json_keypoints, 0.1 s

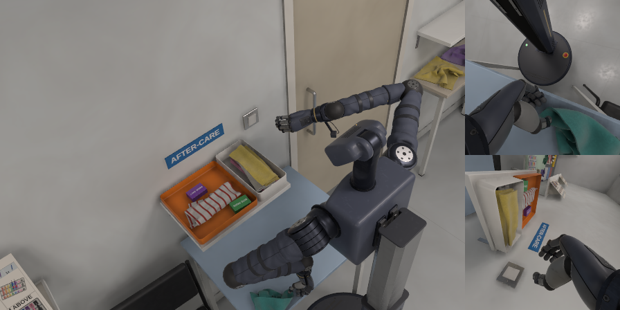R 536 -120 562, 91 3 -40, -4 100 0, 35, tips 15 22 124, 21 72 125, 4 72 125, -13 73 122, -27 74 110. L 173 202 28, 37 53 -77, 44 63 64, 30, tips 15 -25 124, 21 -69 125, 4 -69 125, -13 -70 122, -27 -72 109. Base. Camera -460 776 1763, 60 -37 -71, -63 -77 -13
{"right": {"points": [426.0, -124.0, 610.4, 536.7, -147.6, 562.0, 534.7, -92.6, 562.0], "thumb": [14.6, 21.9, 124.1], "index": [20.9, 72.4, 125.2], "middle": [4.0, 71.8, 125.3], "ring": [-12.9, 73.0, 121.5], "little": [-27.3, 74.2, 109.6]}, "left": {"points": [129.1, 138.6, 120.5, 184.3, 217.2, 44.4, 162.4, 185.9, 12.5], "thumb": [14.7, -24.6, 124.4], "index": [21.1, -69.3, 125.4], "middle": [3.7, -69.4, 125.3], "ring": [-12.6, -70.1, 121.7], "little": [-27.2, -72.5, 109.2]}, "base": [0.0, 0.0, 0.000]}

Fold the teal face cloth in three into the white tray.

{"right": {"points": [425.9, -123.9, 610.5, 536.6, -147.4, 562.1, 534.7, -92.6, 562.1], "thumb": [14.7, 21.7, 124.1], "index": [20.8, 72.0, 125.2], "middle": [4.0, 71.4, 125.3], "ring": [-12.8, 72.6, 121.5], "little": [-27.4, 74.0, 109.6]}, "left": {"points": [136.7, 145.5, 119.4, 191.7, 224.1, 43.3, 169.9, 193.0, 11.5], "thumb": [14.6, -24.0, 124.4], "ring": [-12.6, -70.3, 121.7], "little": [-27.2, -72.3, 109.2]}}
